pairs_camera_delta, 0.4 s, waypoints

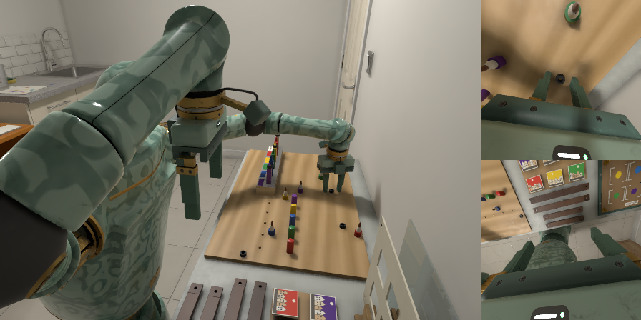R -54 44 483, 0 90 43, -19 43 -88, 110. L 320 98 1088, 1 90 43, 100 -4 6, 38. Base. Camera 590, -1 -90 -43

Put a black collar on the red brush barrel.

R: position x=+0 y=+0 z=+0 | L: position x=+0 y=+1 z=+0 grip=-24
